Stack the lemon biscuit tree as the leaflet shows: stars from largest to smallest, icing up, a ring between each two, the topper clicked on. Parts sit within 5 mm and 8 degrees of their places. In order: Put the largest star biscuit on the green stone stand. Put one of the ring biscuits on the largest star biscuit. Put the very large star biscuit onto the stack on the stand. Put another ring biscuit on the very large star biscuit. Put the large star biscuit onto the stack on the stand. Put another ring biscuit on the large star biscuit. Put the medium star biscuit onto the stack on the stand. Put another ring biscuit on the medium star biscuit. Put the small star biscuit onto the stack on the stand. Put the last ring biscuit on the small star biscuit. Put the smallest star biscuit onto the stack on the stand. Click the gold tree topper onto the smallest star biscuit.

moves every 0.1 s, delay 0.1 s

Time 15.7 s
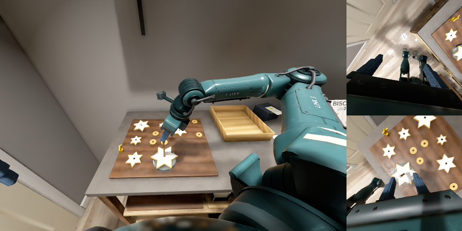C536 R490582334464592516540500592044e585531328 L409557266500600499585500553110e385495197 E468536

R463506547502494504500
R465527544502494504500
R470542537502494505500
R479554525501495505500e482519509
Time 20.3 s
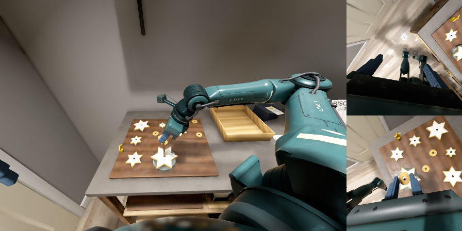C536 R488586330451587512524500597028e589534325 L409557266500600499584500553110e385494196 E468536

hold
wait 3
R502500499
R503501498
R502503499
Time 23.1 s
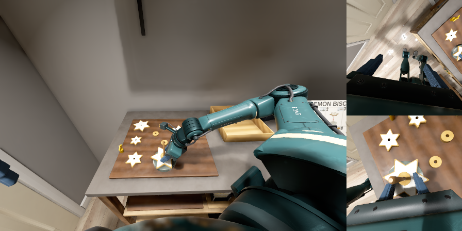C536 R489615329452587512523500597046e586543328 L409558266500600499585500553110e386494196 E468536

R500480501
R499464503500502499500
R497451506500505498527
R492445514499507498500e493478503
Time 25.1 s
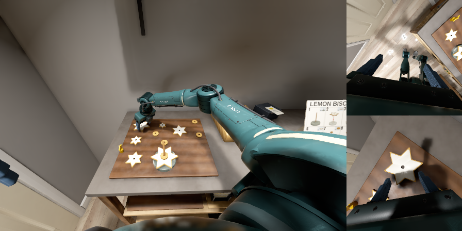C536 R454619386474594522565500576073e531547339 L409557266500600499585500553110e386494196 E468536

hold
hold
R501506501500502500500
R501511501500503500493
R501510500
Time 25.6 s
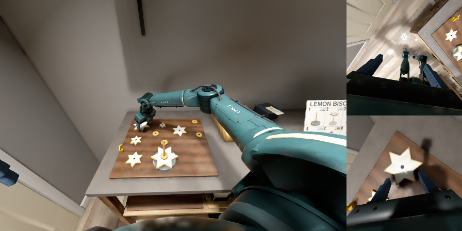C536 R454620386474594523566500575073e531547339 L409557266500600499585500553110e386494197 E468536

R501507500
hold
hold
R500500500500500500486
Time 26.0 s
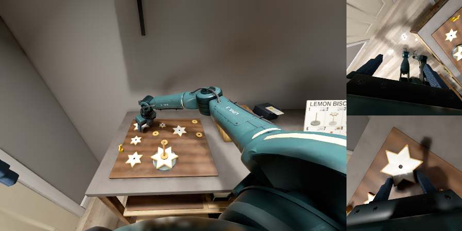C536 R455624386475594523567500574066e531549339 L409557266500600499585500553110e385494197 E468536

hold
hold
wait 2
R499500500500500500496
hold
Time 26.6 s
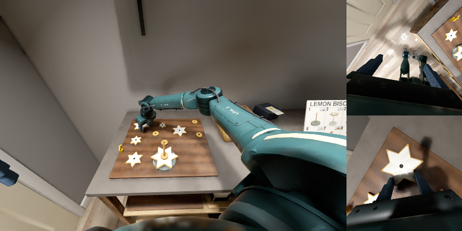C536 R455624386475594523567500574055e531549339 L409557266500600499585500553110e386494196 E468536

hold
hold
R502491499
R505481495
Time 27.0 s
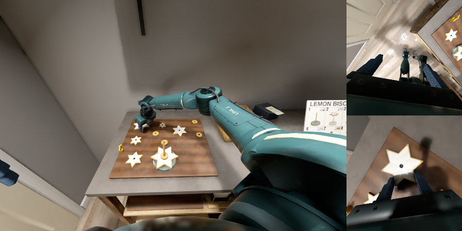C536 R455623386475594523567500574055e530549339 L409557266500600499585500553110e386494196 E468536

R515470484500502500500
R525464470500503500500
R532463460500505500500e546470501
R535466453499506499500e544472497
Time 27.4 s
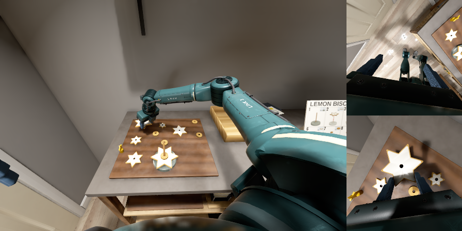C536 R462610377475594525569500572055e542541340 L409557266500600499585500553110e386494196 E468536

R535468449499507499500e540476494
R534469448499507499500
R533469447499507499500
R532470447499508499500
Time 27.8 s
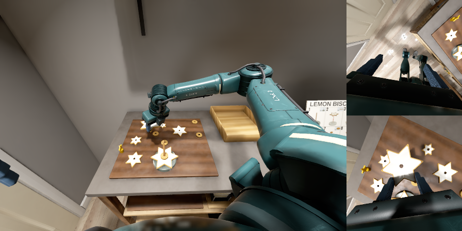C536 R476596355477594527576500564055e560530338 L409558266500600499585500553110e385494197 E468536

R532471446500508499500
R531473447500507499500e520487490
R527482450499505499500e515489492
R521493457499504499500e507491495
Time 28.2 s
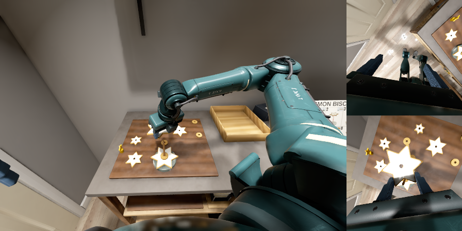C536 R489584332480594529583500556055e572525334 L409558266500600499585500553110e385494197 E468536

R512506475
R503513491
R500510499
R500504500500501500500
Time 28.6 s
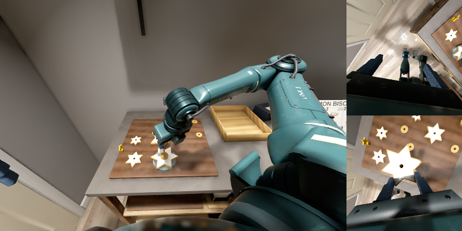C536 R493586323482594529584500554055e573524333 L409557266500600499585500553110e386494196 E468536

hold
hold
hold
R510499504
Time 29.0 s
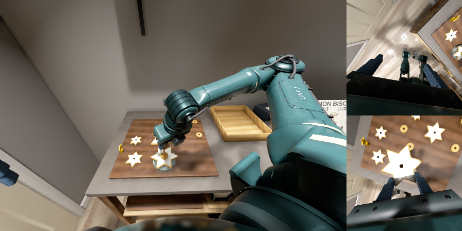C536 R493586323482594529585500553055e573524333 L409557266500600499585500553110e386494196 E468536

R521498509
R530498512
R532498513
R530498513
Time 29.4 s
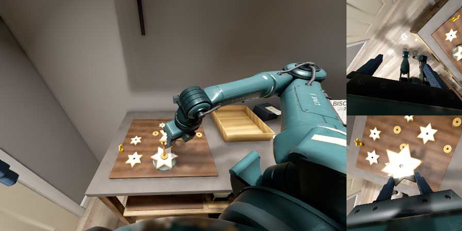C536 R503586327482594529585500553055e584528328 L409557266500600499585500553110e385494196 E468536

R525498511
R515499506
hold
hold
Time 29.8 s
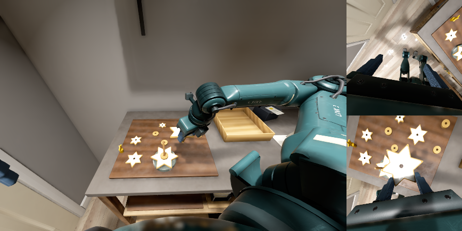C536 R512585331482594529585500553055e597534319 L409557266500600499585500553110e385494196 E468536

hold
hold
R489501496
R478501491
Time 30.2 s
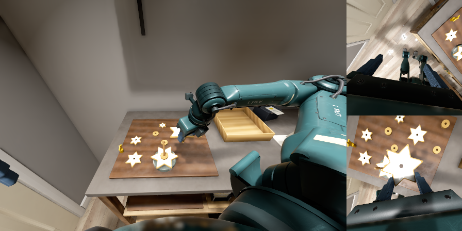C536 R511585330482594529585500553055e596533320 L409557266500600499585500553110e385494196 E468536

R470502488e465483524
R467503487e459482524
R470502488e461486520
R475502489e465489514
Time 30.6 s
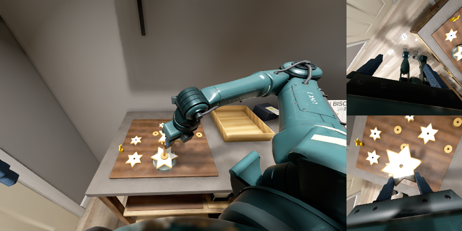C536 R498586325482594529585500553055e582527329 L409558266500600499585501553110e386494197 E468536

R485501494
hold
hold
hold
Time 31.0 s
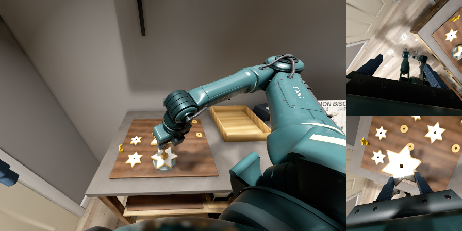C536 R493587323482594529585500553055e572524333 L409558266500600499585500553110e386494197 E468536

hold
hold
R511499504
R522498509
R529498512
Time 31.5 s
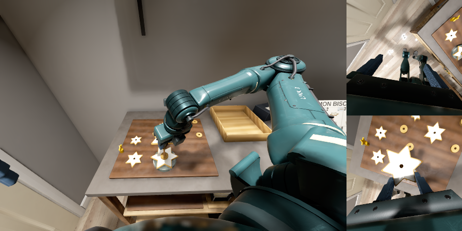C536 R495586324482594529585500553055e575525332 L409558266500600499584500553110e386494196 E468536

R532498513
R530498512
R525498510
R515499506
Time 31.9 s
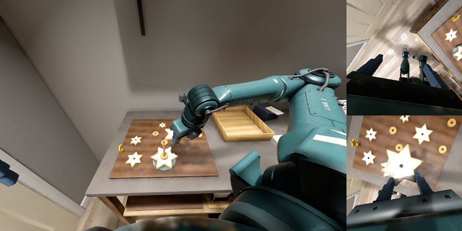C536 R509585330482594529585500553055e595533321 L409557266500600499585500553110e385494196 E468536

hold
hold
hold
hold
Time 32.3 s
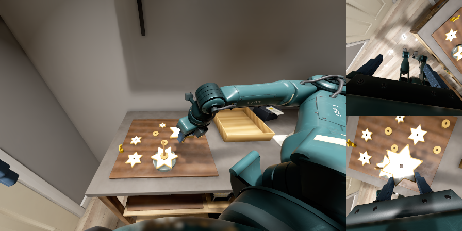C536 R512585331482594529585500553055e596533320 L409558266500600499584500553110e386494196 E468536

R489501496
R478501491
R470502488e465483524
R468502487e460482523
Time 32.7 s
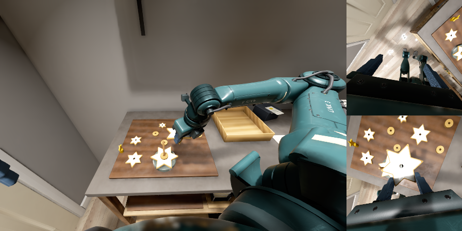C536 R507586329482594529585500553055e591531324 L409557266500600499585501553110e385494196 E468536

R470502488e460484519
R475502489
R485501494
R496500498
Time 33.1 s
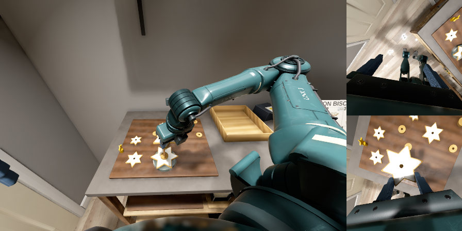C536 R494586324482594529585500553055e574524332 L409557266500600499584500553110e386494196 E468536

hold
hold
hold
R510499504
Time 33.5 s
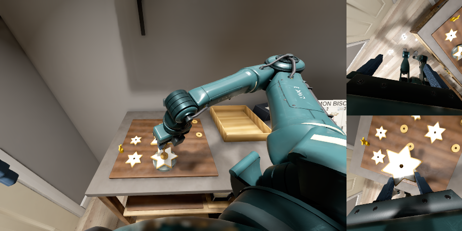C536 R493586323482594529585500553055e572524333 L409557266500600499585500553110e386494196 E468536

R522498509
R530498512
R532498513
R530498512
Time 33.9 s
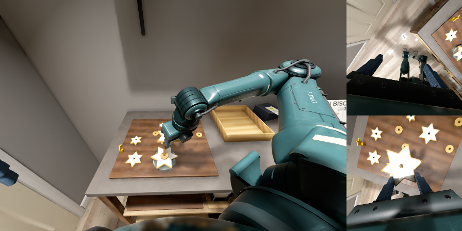C536 R501586326482594529585500553055e583527328 L409557266500600499585500553110e385494196 E468536

R525498511
R515499506
hold
hold
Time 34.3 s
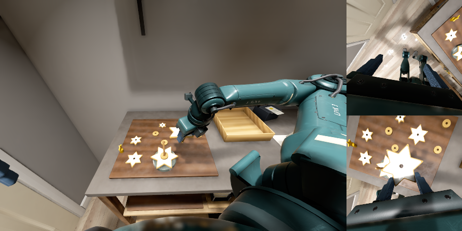C536 R512585330482594529585500553055e596533320 L409557266500600499585500553110e385494196 E468536

hold
hold
R489501496
R478501492
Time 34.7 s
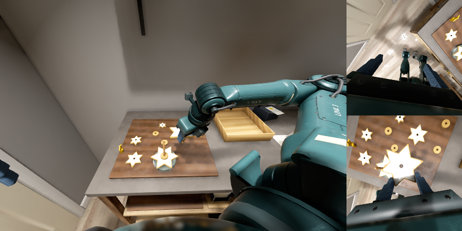C536 R511585330482594529585500553055e594532322 L409557266500600499585500553110e385494196 E468536

R470502489e465483524
R468502487e459481523
R470502487e460484519
R475502489
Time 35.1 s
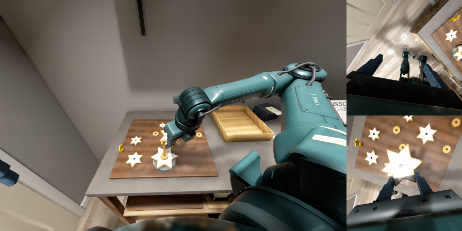C536 R500586326482594529585500553055e582527329 L409558266500600499585501553110e386494197 E468536

R486501494
R495500498
hold
hold
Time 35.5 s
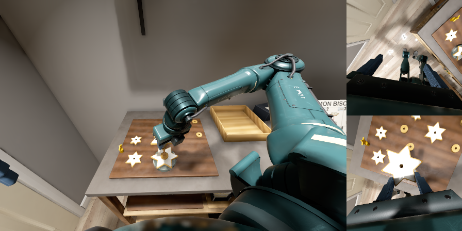C536 R493586323482594529585500553055e572524333 L409557266500600499585500553110e386494196 E468536

hold
R500500498
R500501497
R500503498
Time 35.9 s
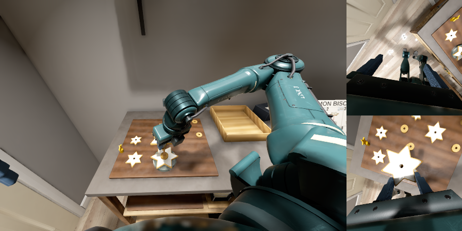C536 R493586323482594529585500553055e572524333 L409557266500600499585500553110e386494196 E468536

R500506499
R500509500
R500513500
R500519500
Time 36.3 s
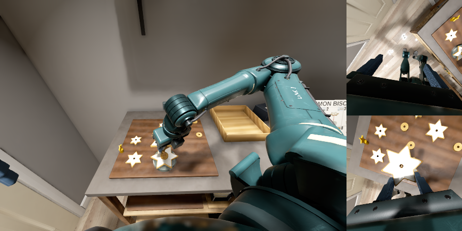C536 R493590322482594529585500553055e571525334 L409557266500600499585500553110e386494196 E468536

R500525500
R500534500
R500539501e492517505
R499535500e492514505
